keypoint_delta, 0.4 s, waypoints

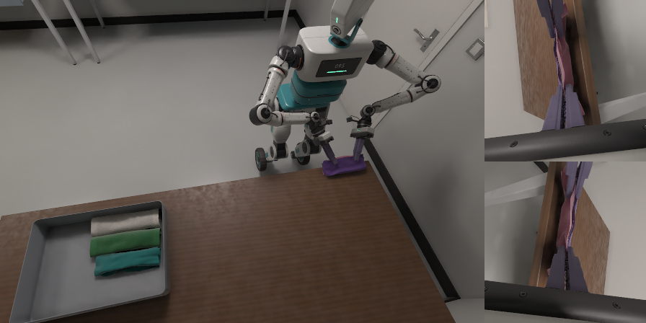R 546 1039 632, 52 51 -69, 11 -84 -54, 3. L 667 1040 657, -21 51 -83, -11 84 54, 4. Base. Camera 1888, 5 86 51, 100 -6 0

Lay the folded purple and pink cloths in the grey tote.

R514400427483560578485581571 L515399428486561577487581570 B500500500
